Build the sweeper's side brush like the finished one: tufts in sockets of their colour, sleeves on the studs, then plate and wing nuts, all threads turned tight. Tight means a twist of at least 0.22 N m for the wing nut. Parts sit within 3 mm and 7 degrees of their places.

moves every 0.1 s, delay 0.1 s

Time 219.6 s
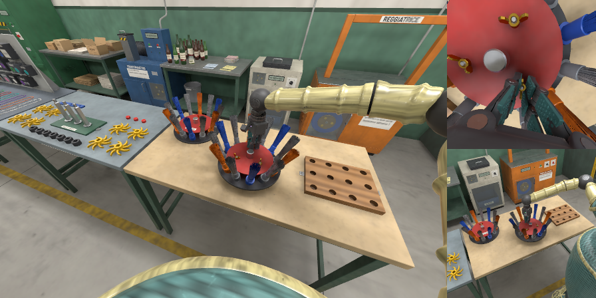C542 R535627399499600500477500597012e624540322

R500500500500527500500
hold
R500500500500505500500
hold
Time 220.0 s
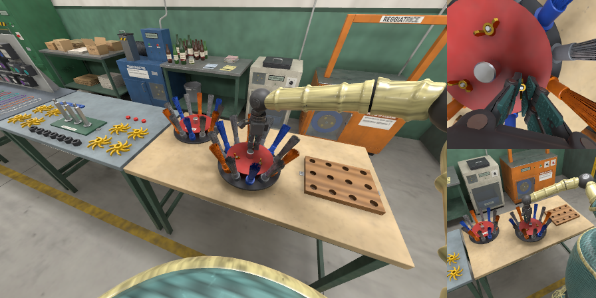C542 R535627399499600500506500600012e623537322

hold
R500500500500502500518
hold
hold
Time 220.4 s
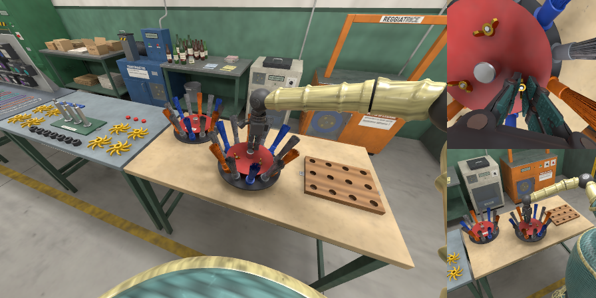C542 R535627399499600500508500600022e623537322

hold
R499495499
R499488499
R499478499
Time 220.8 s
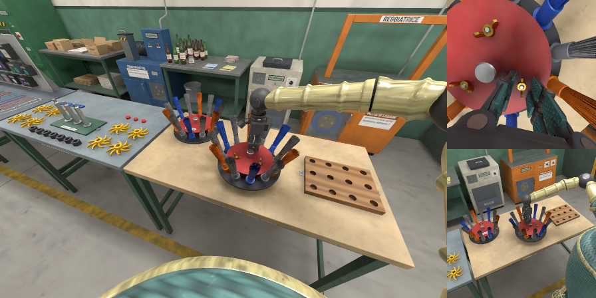C542 R535626399499600500509500600030e623536322

R499469498
R498461495500500500521
R497456493
R496453491500500499540
